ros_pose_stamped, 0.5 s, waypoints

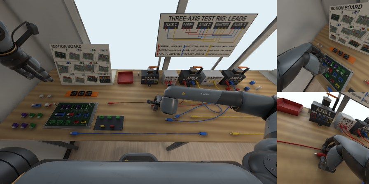R 452 -109 0, 3 25 -97, 94 -32 -5, 7, tips 18 29 108, 25 62 108, 6 44 75, -13 41 66. L 421 401 284, -1 -25 -97, -41 -88 23, 20, tips 16 -28 124, 25 -65 124, 6 -65 124, -13 -41 66. Base. Camera 125 1 559, 62 0 -78, 1 -100 0
right_pose: {position: {x: 0.4517, y: -0.1086, z: -0.0001}, orientation: {x: -0.809, y: -0.573, z: -0.088, w: 0.095}}
right_gripper: {position: 0.0069}
right_thumb: {thumb_x: 0.0175, thumb_y: 0.0293, thumb_z: 0.1076}
right_index: {index_x: 0.0253, index_y: 0.0616, index_z: 0.1076}
right_middle: {middle_x: 0.0056, middle_y: 0.0438, middle_z: 0.0748}
right_ring: {ring_x: -0.0131, ring_y: 0.0406, ring_z: 0.0663}
left_pose: {position: {x: 0.4211, y: 0.4008, z: 0.2841}, orientation: {x: 0.969, y: -0.210, z: 0.020, w: 0.125}}
left_gripper: {position: 0.0197}
left_thumb: {thumb_x: 0.0163, thumb_y: -0.0284, thumb_z: 0.1240}
left_index: {index_x: 0.0251, index_y: -0.0646, index_z: 0.1243}
left_middle: {middle_x: 0.0056, middle_y: -0.0646, middle_z: 0.1243}
left_ring: {ring_x: -0.0132, ring_y: -0.0407, ring_z: 0.0663}
base: {forward: 0.0000, left: 0.0000, turn_left: 0.000}

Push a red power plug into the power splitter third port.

right_pose: {position: {x: 0.4509, y: -0.1083, z: -0.0029}, orientation: {x: -0.807, y: -0.576, z: -0.085, w: 0.097}}
right_gripper: {position: 0.0030}
right_thumb: {thumb_x: 0.0175, thumb_y: 0.0336, thumb_z: 0.1077}
right_index: {index_x: 0.0253, index_y: 0.0593, index_z: 0.1094}
right_middle: {middle_x: 0.0056, middle_y: 0.0438, middle_z: 0.0750}
right_ring: {ring_x: -0.0135, ring_y: 0.0407, ring_z: 0.0646}
left_pose: {position: {x: 0.4217, y: 0.4008, z: 0.2840}, orientation: {x: 0.970, y: -0.210, z: 0.019, w: 0.124}}
left_gripper: {position: 0.0204}
left_thumb: {thumb_x: 0.0164, thumb_y: -0.0285, thumb_z: 0.1240}
left_index: {index_x: 0.0255, index_y: -0.0653, index_z: 0.1244}
left_middle: {middle_x: 0.0056, middle_y: -0.0653, middle_z: 0.1244}
left_ring: {ring_x: -0.0134, ring_y: -0.0408, ring_z: 0.0658}
base: {forward: 0.0000, left: 0.0000, turn_left: 0.001}
